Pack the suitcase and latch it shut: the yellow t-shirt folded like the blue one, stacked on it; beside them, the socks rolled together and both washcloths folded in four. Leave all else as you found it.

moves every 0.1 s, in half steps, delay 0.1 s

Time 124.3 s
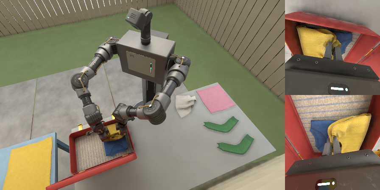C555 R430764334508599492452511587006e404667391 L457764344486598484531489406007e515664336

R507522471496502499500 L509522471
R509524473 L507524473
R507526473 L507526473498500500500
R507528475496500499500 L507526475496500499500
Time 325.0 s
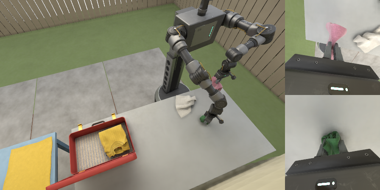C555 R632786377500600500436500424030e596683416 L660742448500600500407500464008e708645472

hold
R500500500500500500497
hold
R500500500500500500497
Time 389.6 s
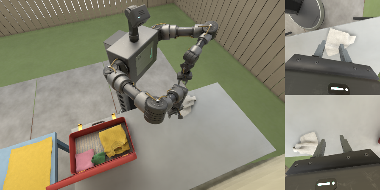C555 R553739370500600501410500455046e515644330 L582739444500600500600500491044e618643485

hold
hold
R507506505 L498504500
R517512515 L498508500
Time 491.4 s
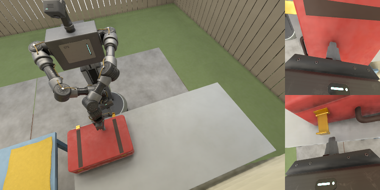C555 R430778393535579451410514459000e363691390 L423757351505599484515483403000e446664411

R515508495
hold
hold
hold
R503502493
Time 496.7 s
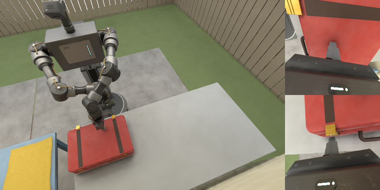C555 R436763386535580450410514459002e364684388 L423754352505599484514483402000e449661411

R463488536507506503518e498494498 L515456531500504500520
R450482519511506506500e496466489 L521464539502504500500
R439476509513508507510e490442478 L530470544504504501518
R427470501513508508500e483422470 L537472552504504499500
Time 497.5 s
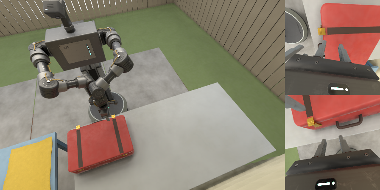C555 R412752391526587459406513468048e359665382 L435741370505599485509485402047e470650417

R416466490513508507508 L538482558504504501508
R423468490513508508500 L532480557504506501500
R425470490513508507508 L528482556504504501508
R426470492511510506500 L526482556504504501500
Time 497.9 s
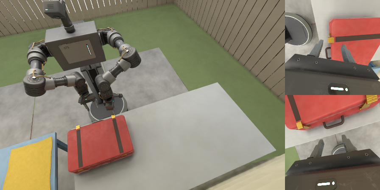C555 R396746389520592465404511474065e348651377 L442737381504599487505487401066e483646424

R426472492511510506508 L526484556502504500508e537480529
R428472491511508506500 L524484557502504498500
R428472491511508506508 L524484557504504499508
R427472490511510506500e426466492 L522486557504504501500
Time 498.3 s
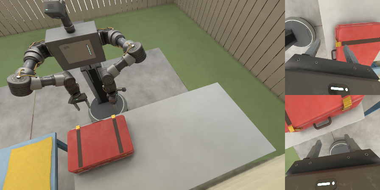C555 R379739387514595472402509482083e330644372 L448733394504599489502489401083e493641431

R427474488511510506508e423466496 L522488559504504501508e535480533
R429472487511508506500 L521488561504504501500e531476532
R429472487511508506506 L521488561504504501506
R435476488509508506500 L516490554
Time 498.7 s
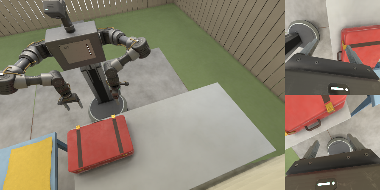C555 R366734385509597478401507488097e318639372 L452731405503599490500490400097e498638436

R441480487507508503503 L514492547502504500503
R457486490507506503500 L509496536
R469490492506504503500 L507498526
R485494495 L504498513502500500500
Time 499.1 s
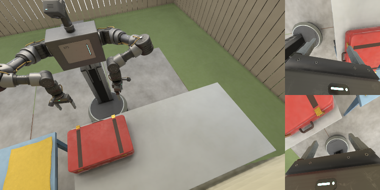C555 R356730383506598482400505493100e303636373 L454729414503600491498491400100e503637442

hold
L500500500
hold
hold
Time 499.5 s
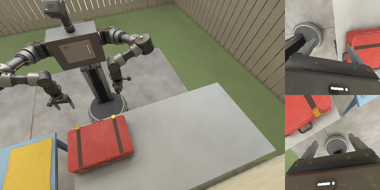C555 R354730382505598483400504493100e301635373 L455729415503600492498492400100e504637443

hold
R500500502
R499498504
hold
R500498502
hold
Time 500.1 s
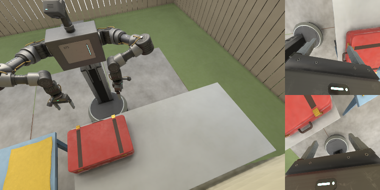C555 R354729383505598483400504493100e301635373 L455729415503600492498492400100e504637443

hold
hold
hold
hold
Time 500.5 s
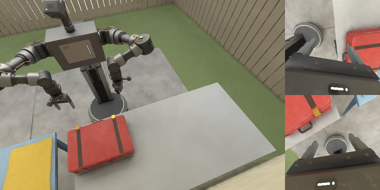C555 R354729383505598483400504493100e301635373 L455729415503600492498492400100e504637443

hold
hold
hold
hold
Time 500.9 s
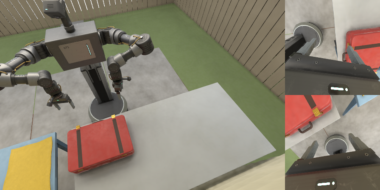C555 R354729383505598483400504493100e301635373 L455729415503600492498492400100e504637443

done
